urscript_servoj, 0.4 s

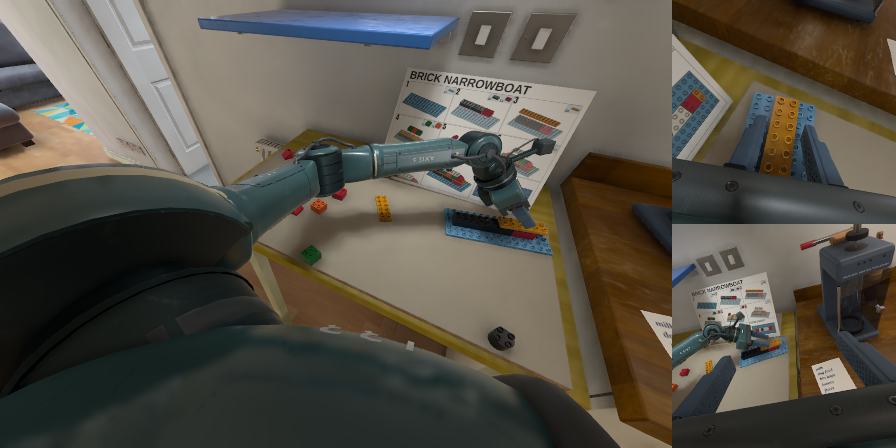R joints 48 75 18 139 -86 86 39, 346 -274 388, 87 33 -38, 34 -94 -5, 110. L joints 73 18 -71 67 -92 50 -25, 633 -30 73, 33 -68 -66, -90 -44 0, 38. Torso joints 356. Base. Head 41 47. Camera 89 52 424, 51 45 -73, 66 -75 0
servoj([0.8395, 1.3096, 0.3100, 2.4189, -1.5092, 1.5087, 0.6765]) # right
rq_move(0) # right
servoj([1.2687, 0.3224, -1.2392, 1.1738, -1.6023, 0.8641, -0.4336]) # left
rq_move(166) # left
set_torso([0.356])
set_base([0.000, 0.000, 0.0000])
set_head([0.7186, 0.8181])

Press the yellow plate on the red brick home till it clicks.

servoj([1.2685, 0.3227, -1.2396, 1.1751, -1.6029, 0.8636, -0.4325]) # left
rq_move(217) # left
set_base([0.000, 0.000, 0.0001])
set_head([0.7162, 0.8178])
